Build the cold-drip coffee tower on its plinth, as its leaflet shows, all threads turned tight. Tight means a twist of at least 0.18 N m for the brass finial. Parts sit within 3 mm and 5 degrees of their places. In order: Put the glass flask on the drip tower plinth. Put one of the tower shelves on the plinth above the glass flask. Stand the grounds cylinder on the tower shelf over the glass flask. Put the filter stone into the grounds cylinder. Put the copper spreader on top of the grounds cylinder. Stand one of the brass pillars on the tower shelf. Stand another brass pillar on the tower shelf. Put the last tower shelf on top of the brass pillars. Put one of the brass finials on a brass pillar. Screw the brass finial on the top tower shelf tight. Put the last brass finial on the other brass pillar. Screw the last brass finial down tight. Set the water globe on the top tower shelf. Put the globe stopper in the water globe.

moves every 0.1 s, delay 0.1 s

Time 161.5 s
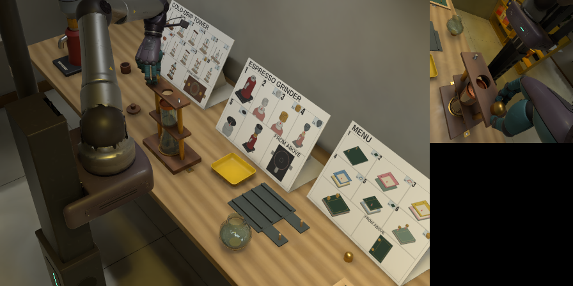C541 R447773647501600500476500403028t517524624i524567625m507567626r490543556l478542551e415689601

Rt498501500i500502500r500498506l500498504
Ri500502500m500501500r500499505l500499503
Rr500499503l501499505
Rt499500500r500500502l501499504
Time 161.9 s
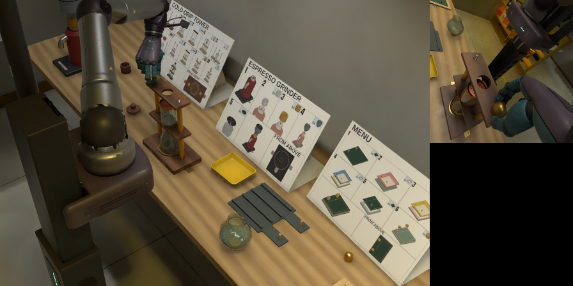C541 R448773647501600500477500403030t516524624i524569625m507570626r490541561l478540555e415689601

Rr500500502l501499504
Rr500500502l500500502
Rr500500502
Rr500500502l500500501
Rr500500502
R500499497r500500502
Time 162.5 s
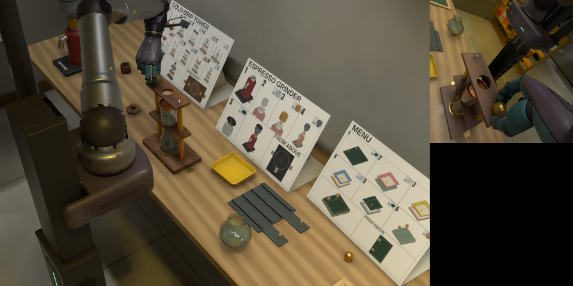C541 R448773647501600500477500403030t515524624i524569625m507569626r490541565l478539559e415689601

hold
hold
R500499498
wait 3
Re491509502
Re485515503
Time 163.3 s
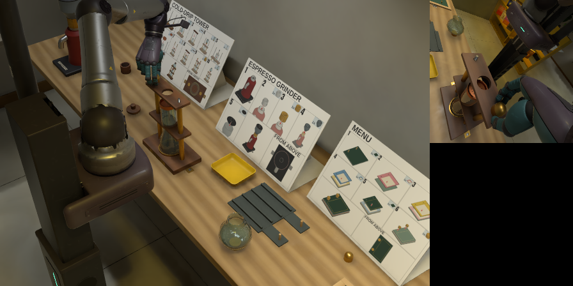C541 R448773647501600500477500403030t515524624i524569625m507569626r490541566l479539560e415689601

Re480520504
Re481521504
Re482522504
hold
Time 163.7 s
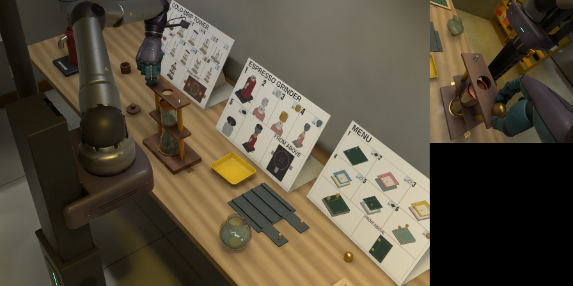C541 R448773647501600500477500403030t515524624i524569625m507569626r490541566l479539560e410694601

Re492511502
hold
hold
hold
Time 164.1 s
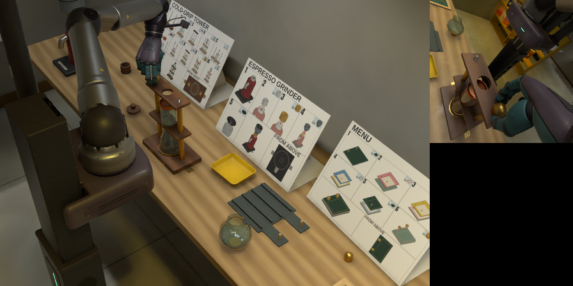C541 R448773647501600500477500403030t515524624i524569625m507569626r490541566l479539560e406698602

hold
R500499498500499500500
R500499498500497500500
R500499498500493500500
R499498498500481500500
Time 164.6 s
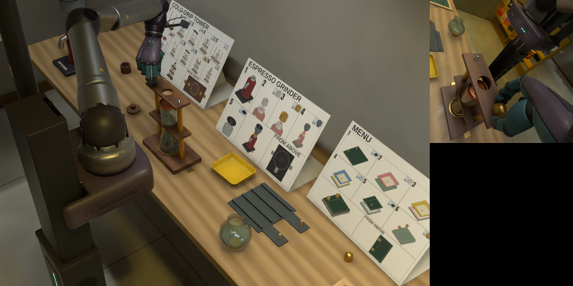C541 R448773647501600500478500402030t515524624i524569625m507569626r490541566l479539560e406698602

R500498498500467500500
R500498498500452500500
R500499499500441500500e457491479
R500499499500435499500
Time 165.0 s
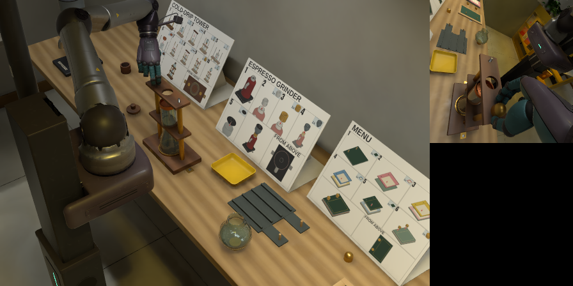C541 R448772647500600501517501401030t515524624i524569625m507569626r490541566l479539560e401697600

R500498499500432499500
R501497499500431499500
R501498499499431499500e463471459
R501499499500431498500
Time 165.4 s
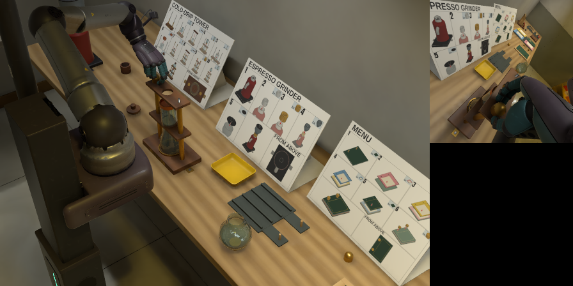C541 R448772647499600501581501441030t515524624i524569625m507569626r490541566l479539560e386690589

R500499499500431498500
R500499499500431498500
R499499499500431499500
R499500499500431499500
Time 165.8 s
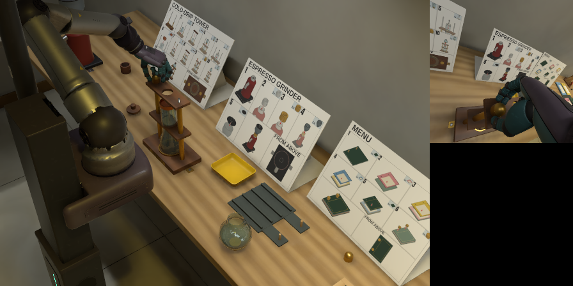C541 R449772647500600500599500516030t515524624i524569625m507569626r490541566l479539560e380678576

R499500499501433500500
R499499499502443500500
R499497500502454500500
R499497500502462500500
